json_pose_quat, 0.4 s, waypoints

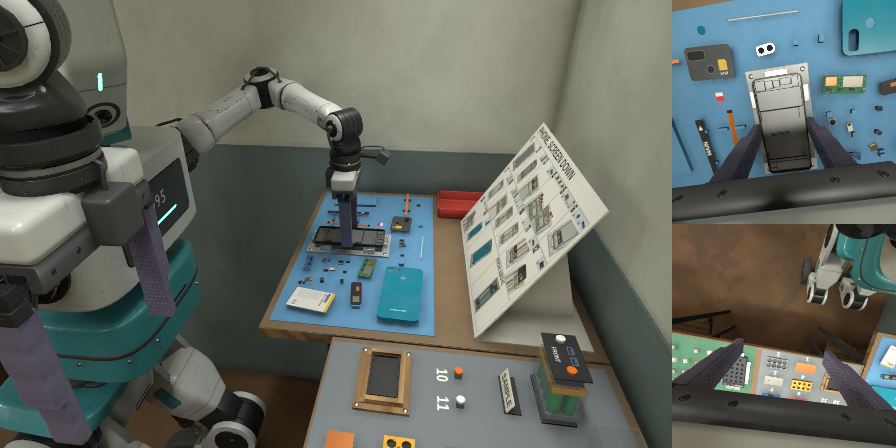R 292 -330 286, 0 0 -100, 0 100 0, 128. L 407 324 33, 2 2 -100, -3 -100 -2, 73. Base. Camera 522 -583 568, -14 86 -49, 99 14 -3
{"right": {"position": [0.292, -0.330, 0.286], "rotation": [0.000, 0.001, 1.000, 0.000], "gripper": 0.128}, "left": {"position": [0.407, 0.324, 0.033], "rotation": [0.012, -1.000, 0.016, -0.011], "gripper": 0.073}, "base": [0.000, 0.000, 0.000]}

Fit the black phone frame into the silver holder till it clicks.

{"right": {"position": [0.291, -0.330, 0.285]}, "left": {"rotation": [0.011, -1.000, 0.016, -0.009], "gripper": 0.088}}
